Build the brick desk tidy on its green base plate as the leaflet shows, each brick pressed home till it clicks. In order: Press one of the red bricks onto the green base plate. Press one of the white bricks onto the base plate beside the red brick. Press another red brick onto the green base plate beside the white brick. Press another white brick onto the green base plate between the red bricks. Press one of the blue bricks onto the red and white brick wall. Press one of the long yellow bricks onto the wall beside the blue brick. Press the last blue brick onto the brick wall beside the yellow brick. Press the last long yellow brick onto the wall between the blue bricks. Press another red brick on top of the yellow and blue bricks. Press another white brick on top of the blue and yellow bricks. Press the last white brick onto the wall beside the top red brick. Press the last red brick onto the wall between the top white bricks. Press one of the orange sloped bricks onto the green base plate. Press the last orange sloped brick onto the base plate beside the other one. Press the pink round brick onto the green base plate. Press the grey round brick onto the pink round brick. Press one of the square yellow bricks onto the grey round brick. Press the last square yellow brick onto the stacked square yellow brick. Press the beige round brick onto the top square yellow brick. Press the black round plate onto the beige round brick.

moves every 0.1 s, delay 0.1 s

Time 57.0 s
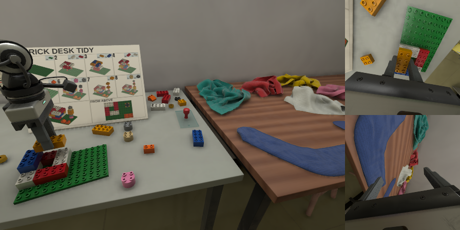C530 R605551323499542591455419537110e607584228 L414568328500600500539500408030e378518265 E500530

L501510500500499500500
L500510499
L499509499
L499507500e499499498
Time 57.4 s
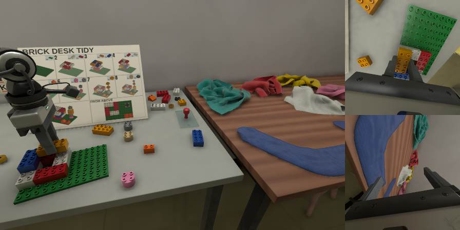C530 R605551323499542591455419537110e607584228 L414572328500600500540500408030e378519266 E500530

L499505500
L500504500
L500507500
L500510500
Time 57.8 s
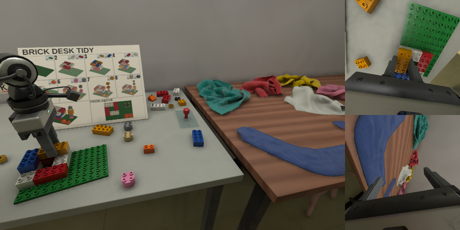C530 R605551323499542591455419537110e607584228 L414574328500600500540500408030e378519265 E500530

L500515500
L500518500
L499517499
L499516499
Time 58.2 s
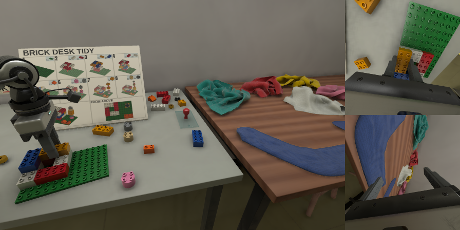C530 R604551323499542591455419537110e607584229 L413575329500600501540501408030e377520266 E500530

L499511499
L499505499
L499503499
L499501499
hold
